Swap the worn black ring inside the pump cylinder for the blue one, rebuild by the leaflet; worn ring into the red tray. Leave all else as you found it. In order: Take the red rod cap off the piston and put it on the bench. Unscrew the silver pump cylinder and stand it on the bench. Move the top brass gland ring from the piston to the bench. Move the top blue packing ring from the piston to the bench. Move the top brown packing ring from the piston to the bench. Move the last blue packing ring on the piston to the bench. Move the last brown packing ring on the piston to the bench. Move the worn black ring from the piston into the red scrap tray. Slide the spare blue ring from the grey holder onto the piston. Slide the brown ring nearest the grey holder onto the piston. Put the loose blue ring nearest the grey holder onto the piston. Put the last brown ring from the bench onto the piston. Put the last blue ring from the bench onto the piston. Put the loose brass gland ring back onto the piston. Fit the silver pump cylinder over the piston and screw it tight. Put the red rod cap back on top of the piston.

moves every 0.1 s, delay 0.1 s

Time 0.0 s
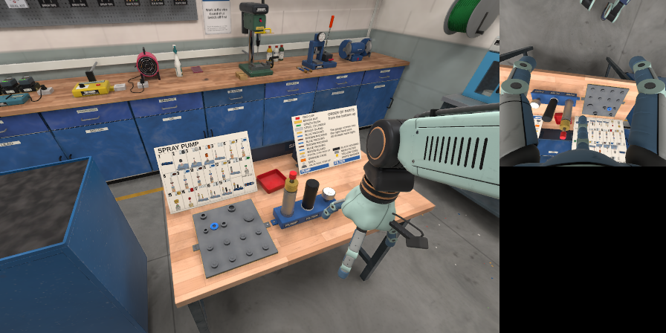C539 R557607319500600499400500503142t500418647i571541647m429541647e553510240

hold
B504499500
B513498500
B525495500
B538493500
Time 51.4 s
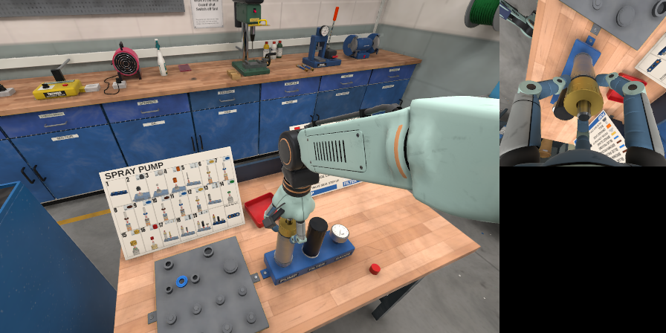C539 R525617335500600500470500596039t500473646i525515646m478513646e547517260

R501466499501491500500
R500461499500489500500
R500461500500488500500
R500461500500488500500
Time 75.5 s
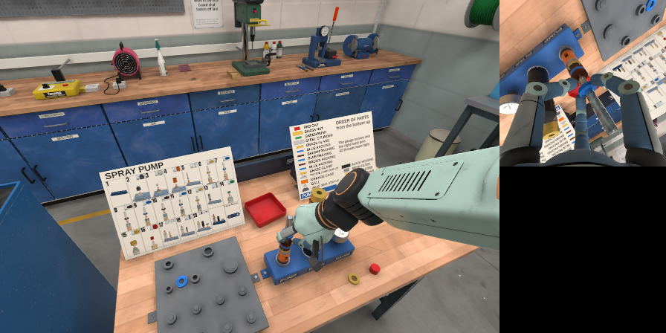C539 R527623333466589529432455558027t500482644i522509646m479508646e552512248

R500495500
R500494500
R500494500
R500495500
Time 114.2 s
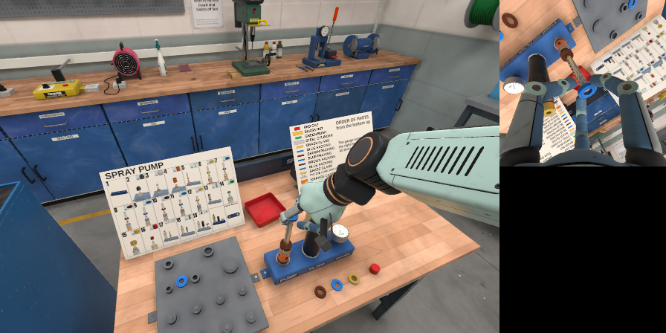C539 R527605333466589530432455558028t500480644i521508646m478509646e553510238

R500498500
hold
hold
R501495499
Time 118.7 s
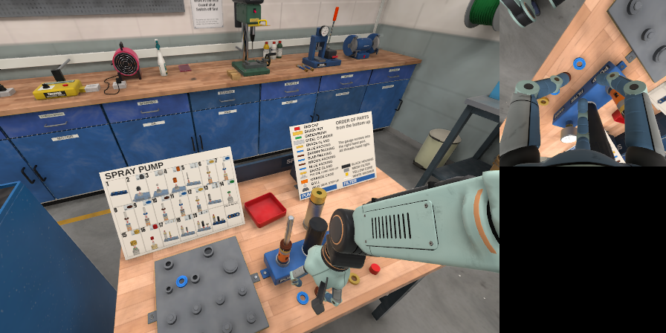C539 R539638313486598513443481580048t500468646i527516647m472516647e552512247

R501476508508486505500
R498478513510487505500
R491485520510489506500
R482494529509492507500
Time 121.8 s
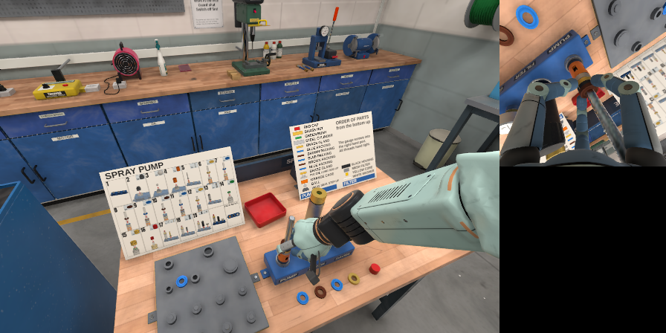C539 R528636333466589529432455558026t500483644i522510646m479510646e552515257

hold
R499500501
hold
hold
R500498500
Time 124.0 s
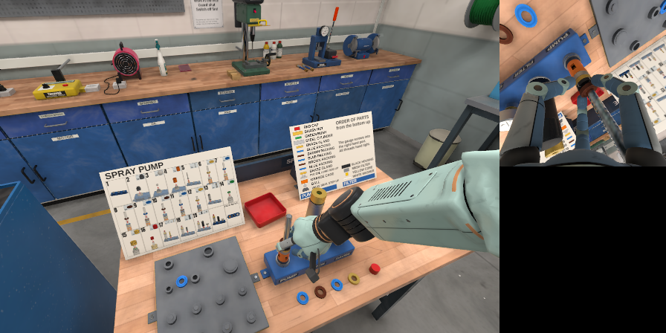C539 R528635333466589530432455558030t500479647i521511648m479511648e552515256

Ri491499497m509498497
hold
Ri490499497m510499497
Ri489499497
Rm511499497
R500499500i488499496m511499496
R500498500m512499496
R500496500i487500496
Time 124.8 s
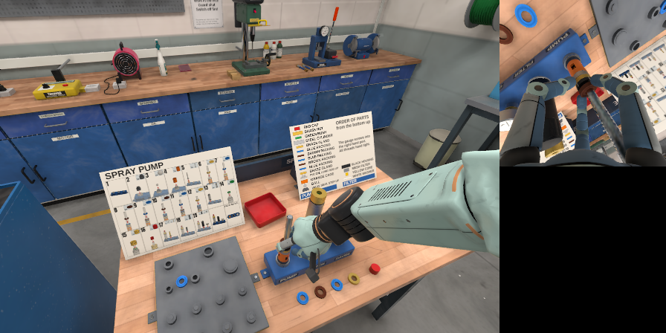C539 R528635333466589529432455558029t500479647i521510647m479510647e552515256

R500495500m513499496
R500495500i486500495m513499495
R500495500m514499495
R500495500i485499495
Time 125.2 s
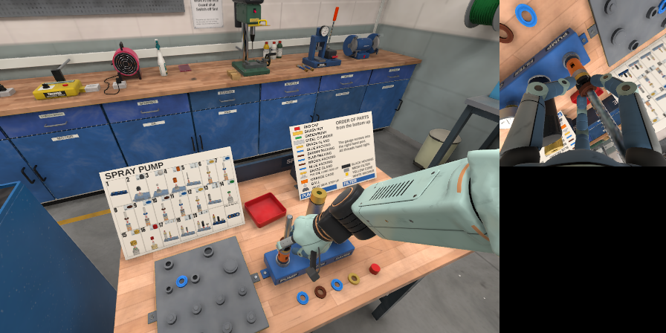C539 R527633333466589529432455558029t500479647i521511647m479510647e552514254

R501495500m515500495
R501496500i484499494m515500494
Rm516500494
Ri483499494
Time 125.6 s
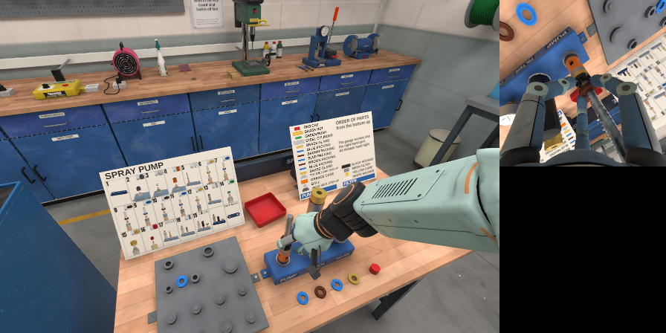C539 R528631333466589529432455558029t500479647i521510647m479511647e552514253

Rm517499494
Ri482499493m517499493
Rt500502499i489499496m510498496
Rt500505498i489496496m510496496
Rt500507497i488495495m512495495
R499499500m512495495
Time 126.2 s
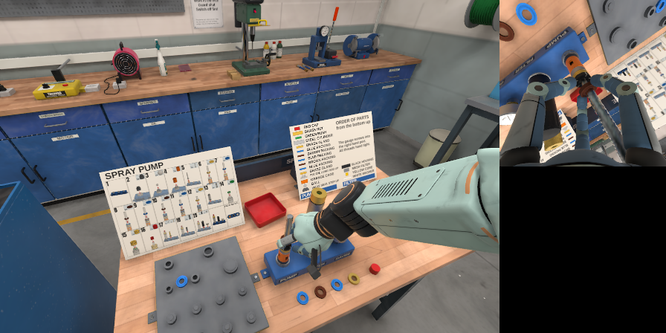C539 R528631333466589529432455558025t500484645i521509647m479509647e552514253

Rt500503499
R500499500
hold
R500499500
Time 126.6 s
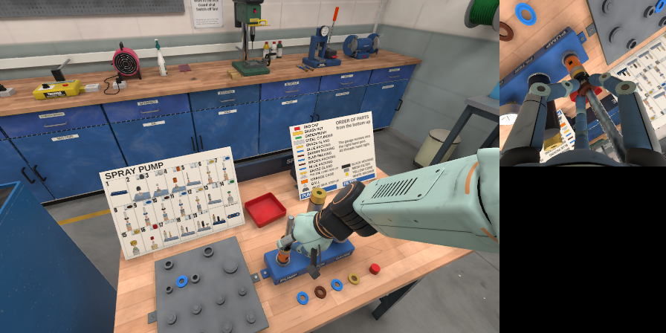C539 R527631333466589529432455558023t500486644i521507647m479508647e552514253

hold
hold
R500498500
R500496500
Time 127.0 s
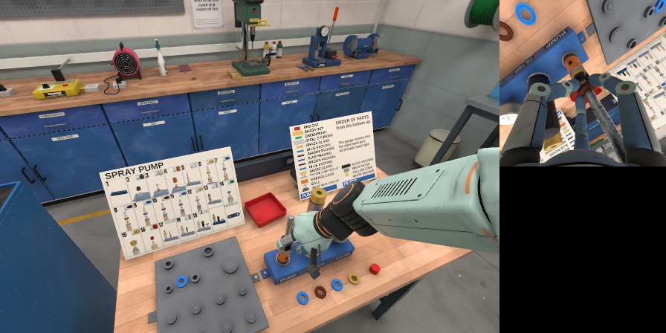C539 R527631333466589529432455558023t500486644i521507647m479508647e552514253

R500495500
R500495500
R500495500m512498496
R500495500
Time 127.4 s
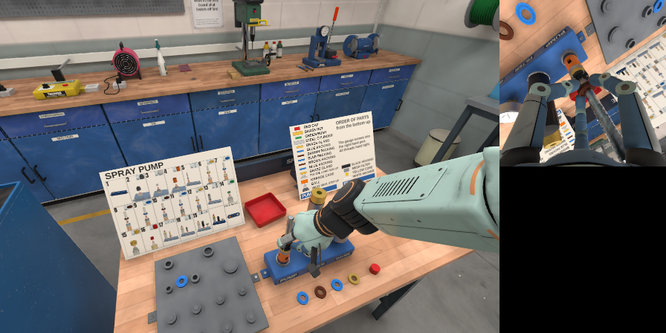C539 R527629333466589529432455558023t500486644i521507647m479507647e552513252

R500494500
R500494500
R500495500
R500496500
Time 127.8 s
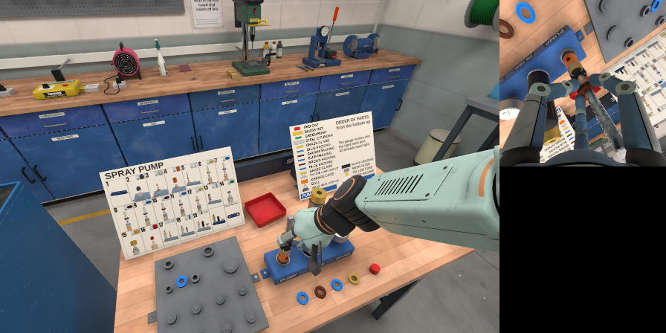C539 R527627333466589530432455558023t500486644i521507647m479507647e552513251

R500496500
R500495500
R500495500
R500495499
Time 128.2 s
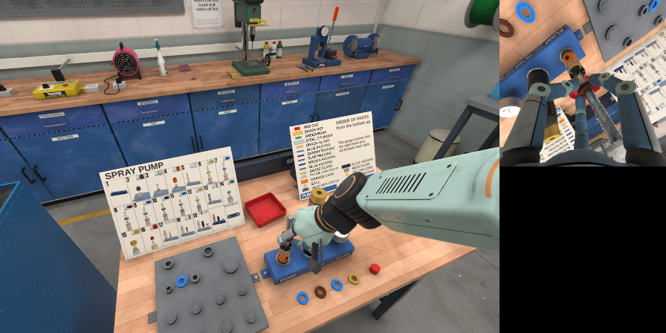C539 R527626333466589529432455558023t500486644i521507647m479507647e552513250

hold
hold
hold
R501498500
R501496500
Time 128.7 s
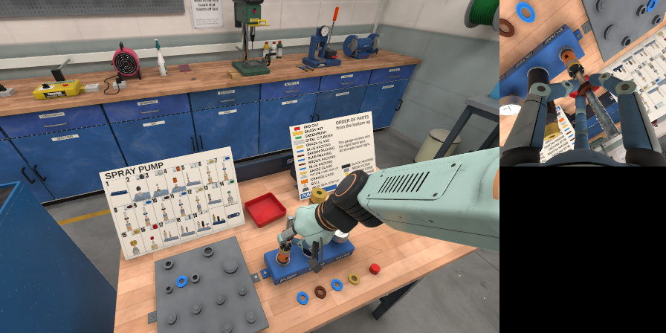C539 R527625333466589529432455558023t500486644i521507647m479507647e552512249

R500495500
R500495500
R500495500
R500495500
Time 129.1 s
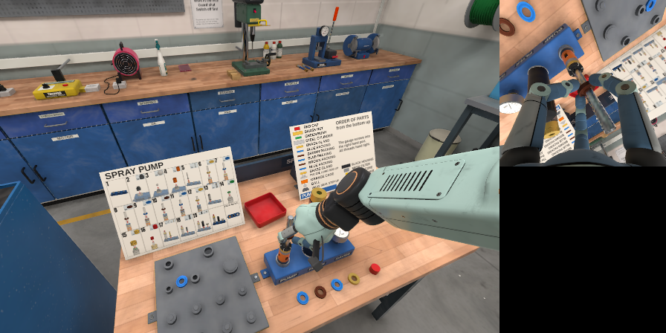C539 R527623333466589529432455558023t500486644i521507647m479507647e552512248

R500495500
R500495500
R500495500
R500495500
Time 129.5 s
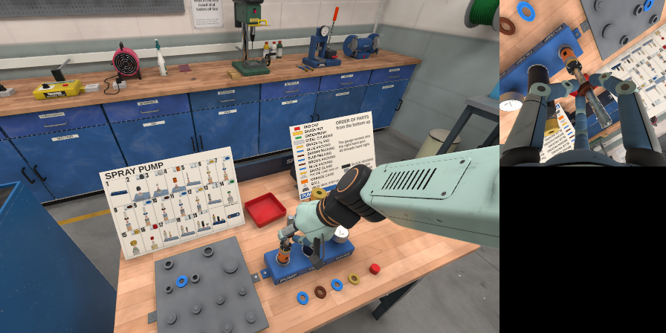C539 R527621333466589529432455558023t500486644i521507647m479507647e553512247

R500495500
R500495500
R500495500
R501496499
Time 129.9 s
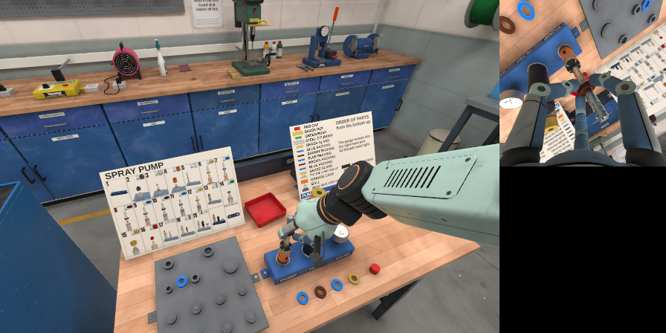C539 R527619333466589529432455558023t500486644i521507647m479507647e553512245

R501496499
R500495500
R500495500
R500495500
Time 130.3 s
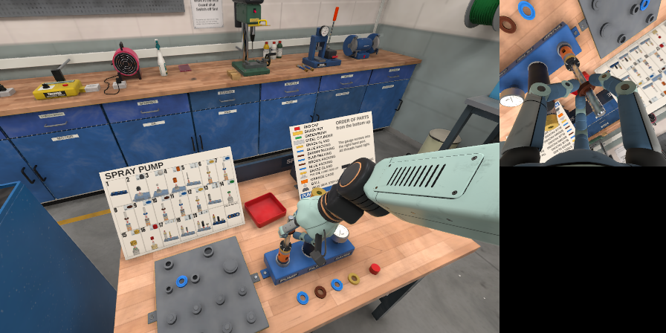C539 R527618333466589529432455558023t500486644i521507647m479507647e553511244

R500495500
R500495500
R500495500
R500495500
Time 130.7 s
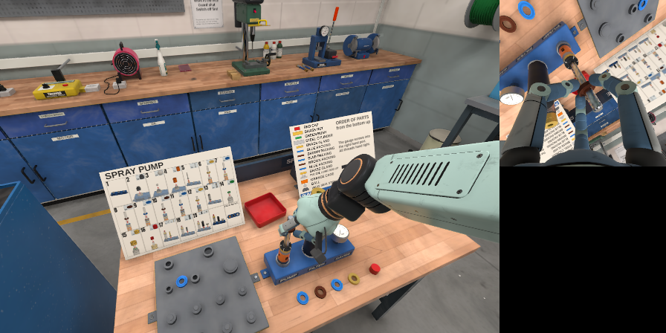C539 R527616333466589529432455558023t500486644i521507647m479507647e553511243

R500495500
R500495500
R500496499
R500496499
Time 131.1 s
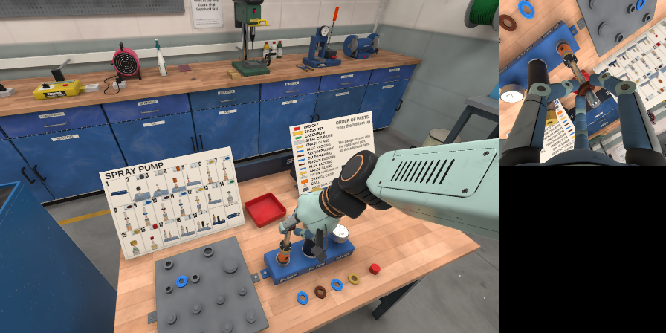C539 R527614333466589529432455558023t500486644i521507647m479507647e553511242

R500495500
R500495500
R501496500
R501495500
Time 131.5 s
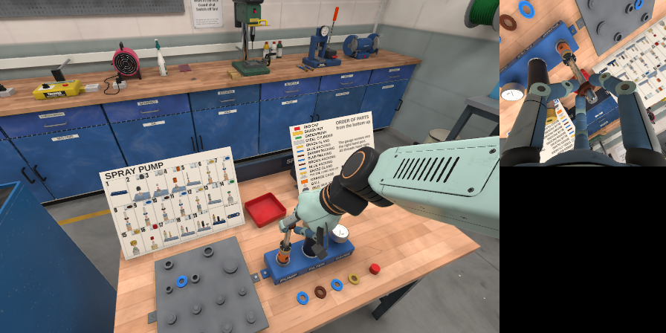C539 R527612333466589529432455558023t500486644i521507647m479507647e553511241

R500495500
R500495499
R500495499
R500495500
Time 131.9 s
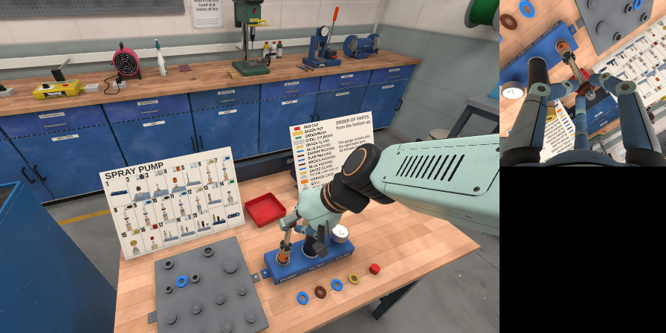C539 R527611333466589529432455558023t500486644i521507647m479507647e553510240

R500495500
R500495500
R500495500
R500496500
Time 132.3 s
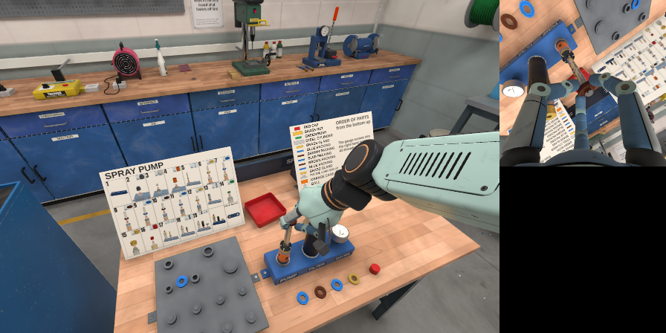C539 R527609333466589529432455558023t500486644i521507647m479507647e553510239

R500496500
R500495500
R500495499
R500495499
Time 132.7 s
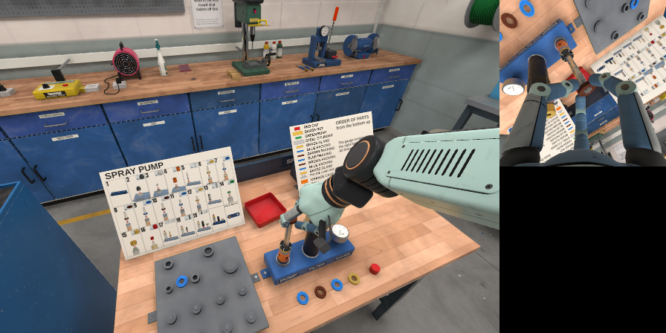C539 R527607333466589529432455558023t500486644i521507647m479507647e553510239

R500495500
R501495500
R501495500
R500496500
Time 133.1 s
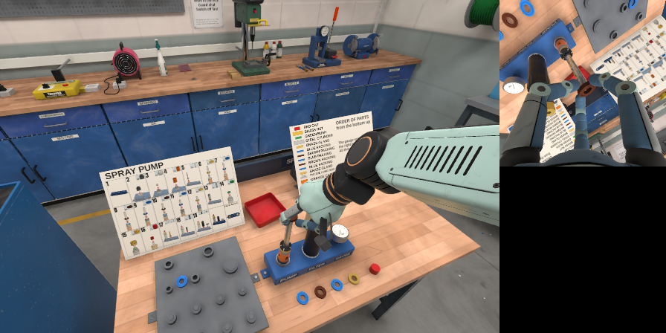C539 R527605333466589529432455558023t500486644i521507647m479507647e553510238

hold
R500501500
R500501500
hold
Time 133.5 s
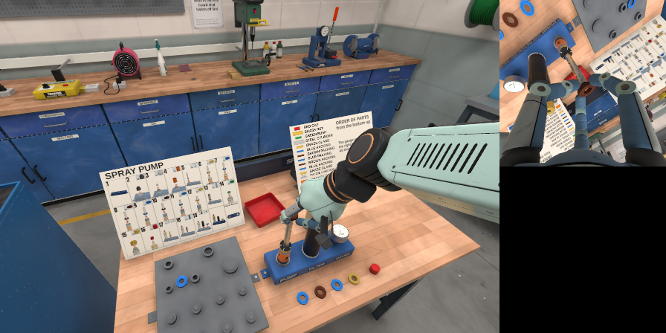C539 R527605333466589529432455558023t500486644i521507647m479507647e553510237

R500499500
R500495498
R499492494499501500500
R498494483496504498500
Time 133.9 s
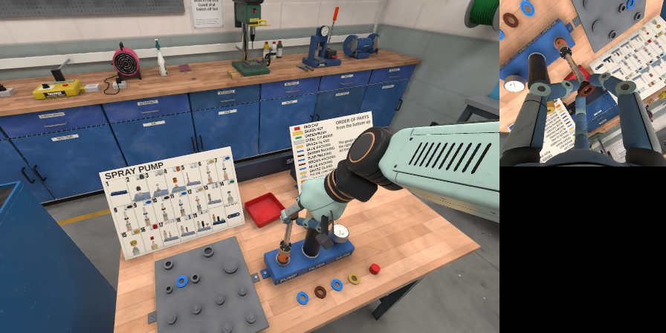C539 R527603332466589529432455558023t500486644i521507647m479507647e553510236

R497499470493507497500
R496503460490510496500
R495508454489512494500
R495518458489513493500
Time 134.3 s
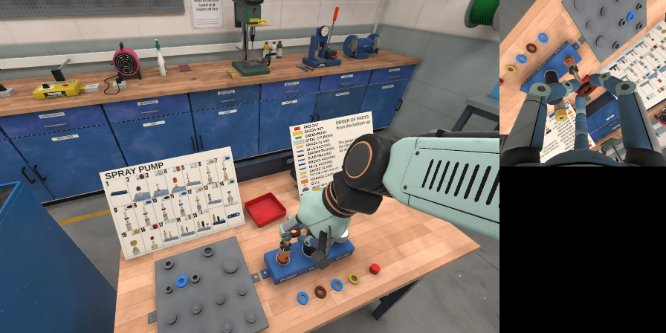C539 R526604316476595521439468573023t500486644i521507647m479507647e556509225

R496529466489513494500
R497541478490511495500
R498549489492509495500
R499552497494507495500
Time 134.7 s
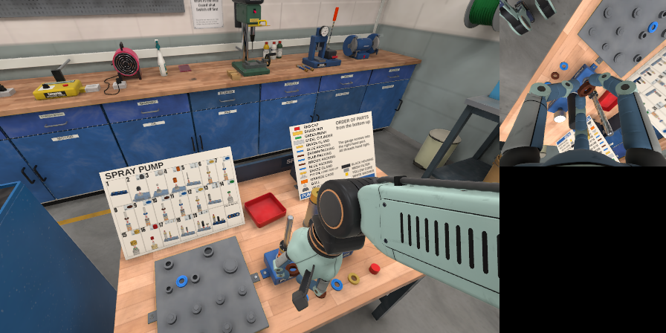C539 R525624305489599510452486586023t500486644i521507647m479507647e556509231

R499551500495507496500
R499553500496507497500
R499553501496506496500
R500552500496506496500
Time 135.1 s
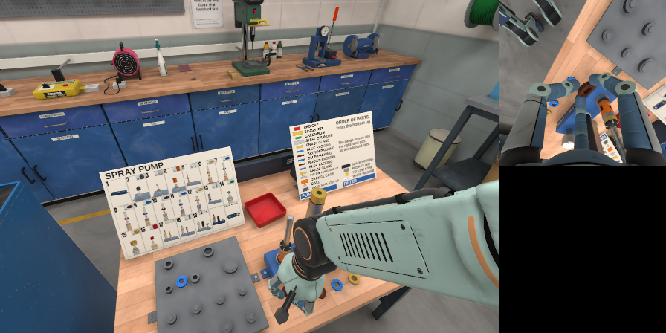C539 R525644305495600504459494591023t500486644i521507647m479507647e549514252

R499549500497506496500
R499539500498505497500
R500528500498504498500
R500519500
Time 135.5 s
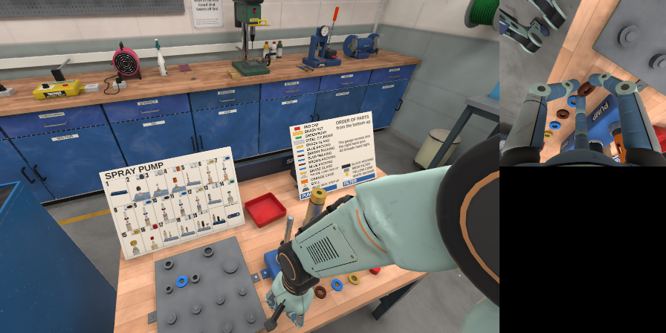C539 R525663304500600500466500594023t500486644i521507647m479507647e542522269

R500511500
R500505500
hold
Ri489499496
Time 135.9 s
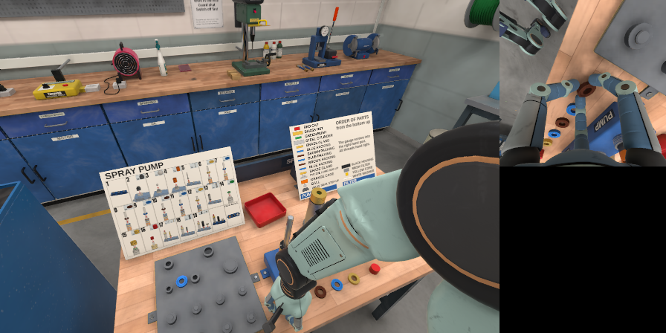C539 R525665305500600500466500594023t500486644i521507646m479507647e541523272

R500501500
Ri492499497m509499497
Ri497500499m503500499
Rt500499500i501501500m499501500
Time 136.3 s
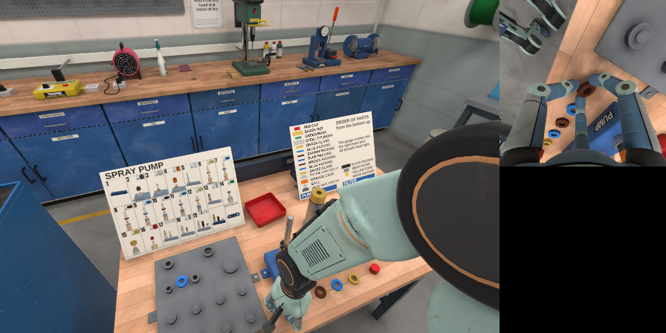C539 R525665304500600500466500594023t500486644i521507646m479507647e541523272

Rt500497500i503502500m497502500
Rt500494500i504503500m496503500
Rt500486501i509508500m492508500
Rt500487502i505507500m495507500
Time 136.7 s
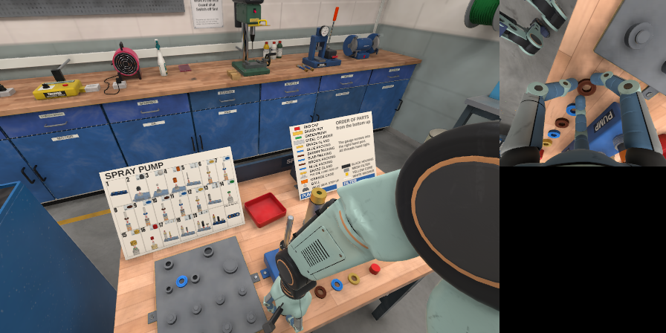C539 R525665304500600500466500594035t500479645i526510646m474510647e541523272

Rt500490502m497505500
Rt500495501i500502500m500502500
Ri499501500
R500499500
R500493500
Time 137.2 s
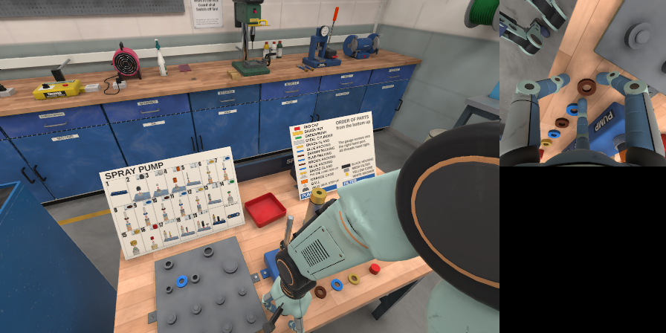C539 R525665304500600500466500594048t500468646i528516646m472516647e541523272

R501485500
R503472502501497501500
R507462504503494503500
R511463506505490504500
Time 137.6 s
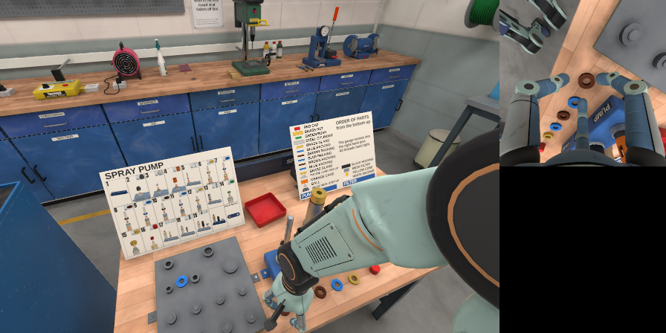C539 R526656305498600501463498593048t500468646i528516646m472516647e546517261

R515469508506487505500
R516473510507486506500
R516474511508486506500
R516475510508486505500
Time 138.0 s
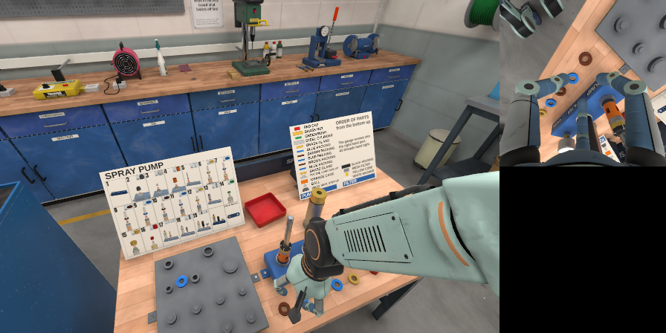C539 R532642309488599510447485584048t500468646i528516646m472516647e551512248

R516475511508485505500
R512477514509485505500
R506482519510487505500
R496491528510491506500
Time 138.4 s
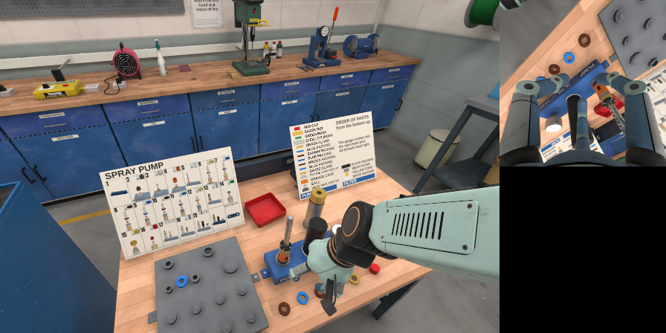C539 R537631316475595521432468566048t500468646i528516646m472516647e553511241

R486501535508494506500
R481511535506497505500
R481517528505499505500
R487517517
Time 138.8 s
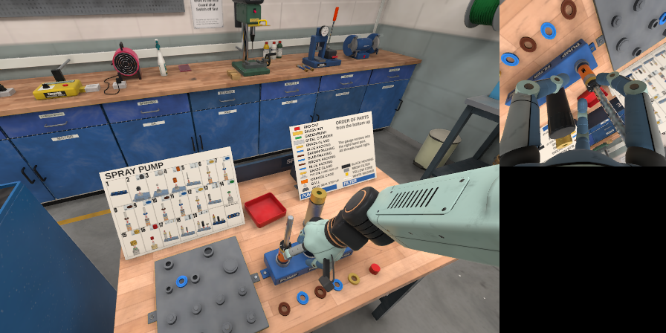C539 R531633329467590528431457559048t500468646i528516646m472516647e552514254

R494514506
R498509501
R500504500
R500501500
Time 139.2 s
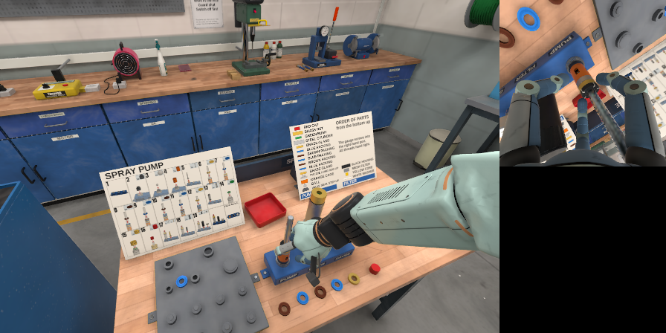C539 R528638333466589529432455558048t500468646i528516646m472516647e552516259

hold
hold
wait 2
R500499501t500505500i495498500m505498500
Ri491495500
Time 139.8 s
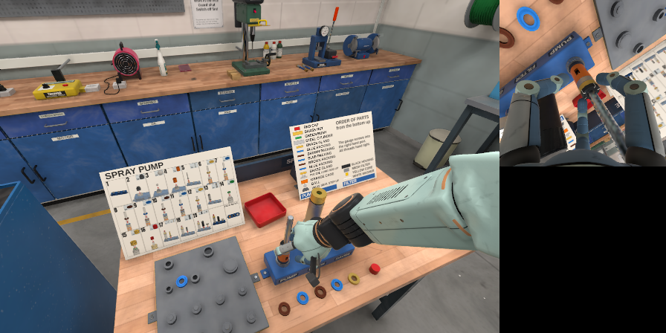C539 R528638333466589529432455558046t500469646i527515646m473515647e552516259

R499500500i496498500m505497500
Rt500505500i496498500m505497500
R500500500t500505500i501500500m505497500
Rt500501500i497498499m503498499
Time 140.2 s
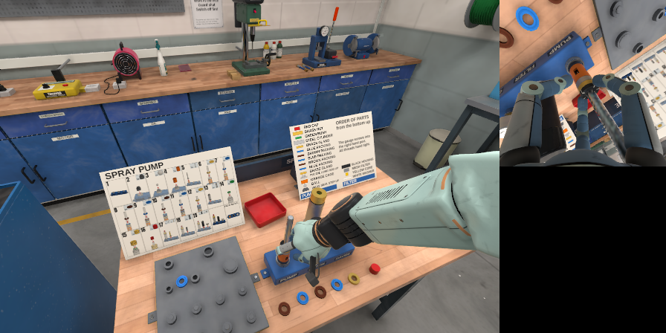C539 R528638333466589529432455558034t500476646i522513647m478513647e552516259

Rt500503498i492496497m507496496
Rt500503498i490495496m508496496
Rt500505498i489495496m509495496
Ri490496497m509497497
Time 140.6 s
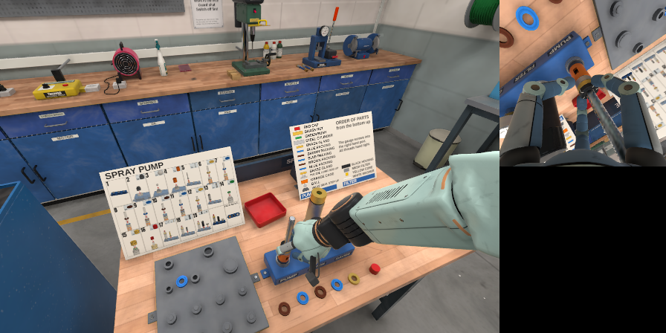C539 R528638333466589529432455558029t500479645i521510646m479510646e552516259

Rm509497497
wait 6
R500500501
R499500501
hold
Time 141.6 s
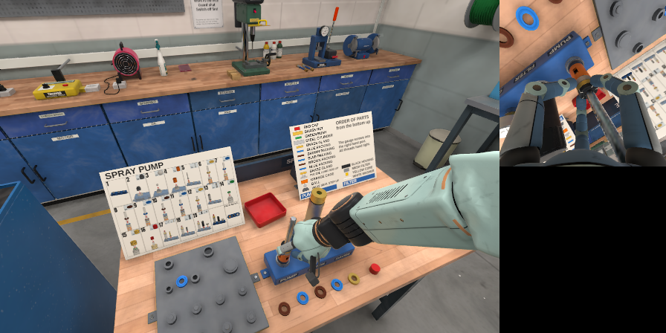C539 R528638333466589529432455558027t500481644i521509646m479509646e552516259

hold
R500501501
R499500501
hold
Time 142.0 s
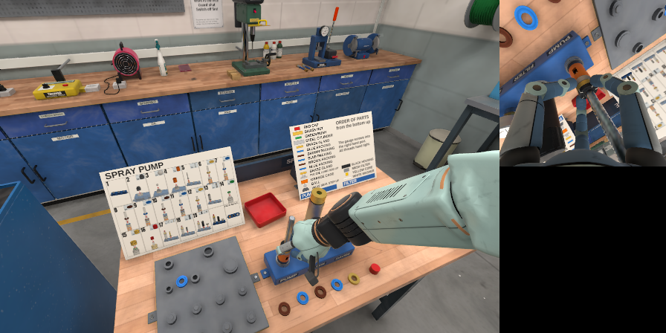C539 R527638333466589529432455558027t500481644i521509646m479509646e552516259

R500498500
R501497500
R501496500
R500496500
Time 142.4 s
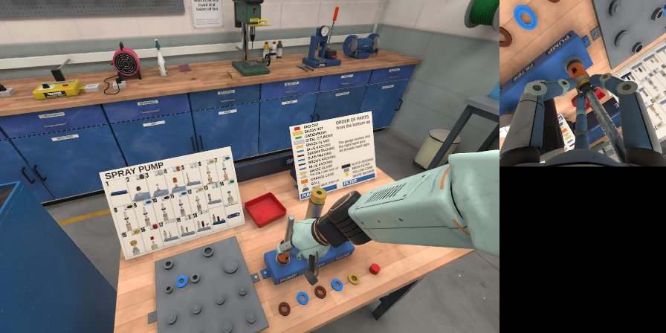C539 R528637333466589529432455558027t500481644i521508646m478508646e552516258

R500496500
hold
hold
R500499500
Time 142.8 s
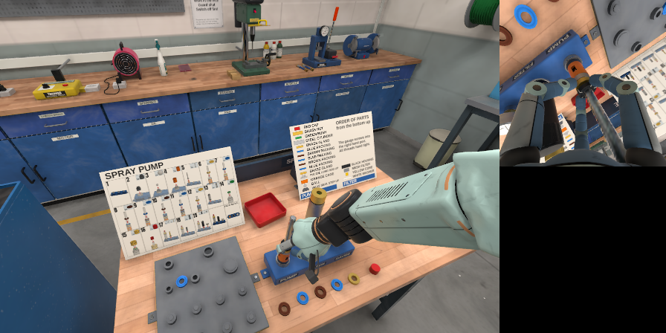C539 R527636333466589529432455558027t500481644i521508646m478508646e552515258

hold
hold
R500498500
R500496500
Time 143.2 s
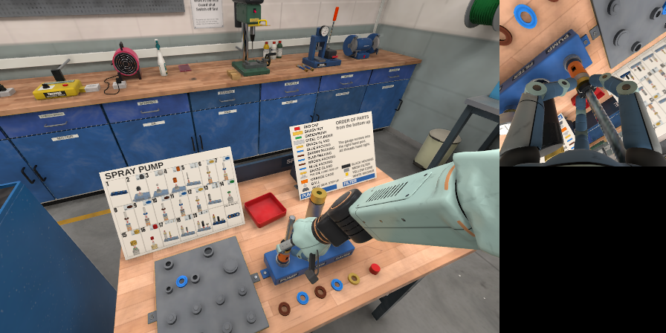C539 R527636333466589529432455558027t500481644i521508646m478508646e552515257

R499495500
R499495500
R500495500
R500495500
